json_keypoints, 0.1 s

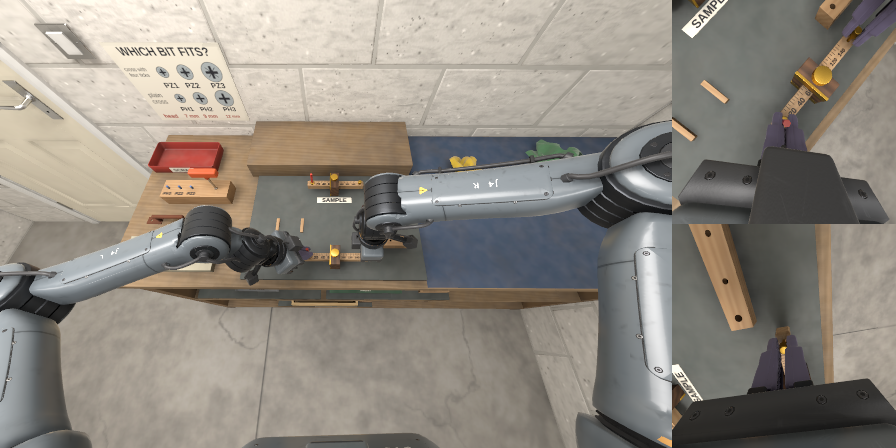R 416 -90 78, -1 0 -100, -100 3 1, 10. L 417 78 87, 24 -44 -86, -88 -48 0, 6. Base. Head -1 65. Camera 221 -1 684, 43 -1 -90, -2 -100 0
{"right": {"points": [416.4, -90.2, 198.2, 430.8, -90.7, 78.1, 400.7, -89.8, 78.3]}, "left": {"points": [388.6, 131.3, 190.5, 405.6, 71.9, 86.8, 428.6, 84.3, 86.7]}, "base": [0.0, 0.0, 0.000], "head": [-0.023, 1.127]}

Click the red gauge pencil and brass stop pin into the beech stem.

{"right": {"points": [416.4, -90.2, 194.7, 425.8, -90.5, 74.7, 405.7, -89.9, 74.8]}, "left": {"points": [388.6, 131.2, 182.3, 408.2, 73.3, 78.5, 425.9, 82.9, 78.5]}, "base": [0.0, 0.2, 0.000]}
